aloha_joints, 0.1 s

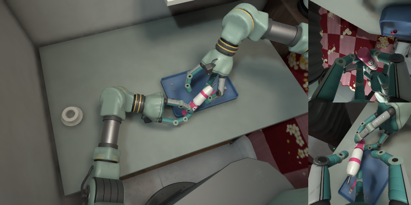R joints 64 55 -66 103 -104 100 -155, 424 -208 957, -22 50 -84, 94 -11 -32, 62, tips 0 -39 146, 34 20 147, -34 19 147. L joints 43 0 -44 61 144 -111 -101, 397 -144 925, -60 -77 -19, 68 -38 -62, 15, tips 0 35 146, 4 -2 145, -5 -2 146. Torso joints 408. Camera 228 127 1616, 34 -26 -91, -54 -84 4
[0.749, 0.007, -0.770, 1.066, 2.509, -1.942, -1.761, 0.10, 0.000, 0.035, 0.146, 0.004, -0.002, 0.145, -0.005, -0.002, 0.146, 1.115, 0.955, -1.157, 1.803, -1.818, 1.750, -2.709, 0.44, 0.000, -0.039, 0.146, 0.034, 0.020, 0.147, -0.034, 0.019, 0.147, 0.408]

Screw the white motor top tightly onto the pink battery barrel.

[0.749, 0.007, -0.770, 1.065, 2.509, -1.943, -1.762, 0.19, 0.000, 0.009, 0.135, -0.024, 0.014, 0.120, 0.024, 0.014, 0.119, 0.957, 1.034, -1.031, 1.810, -1.646, 1.580, -2.755, 0.44, 0.000, -0.039, 0.146, 0.034, 0.019, 0.147, -0.034, 0.019, 0.147, 0.408]
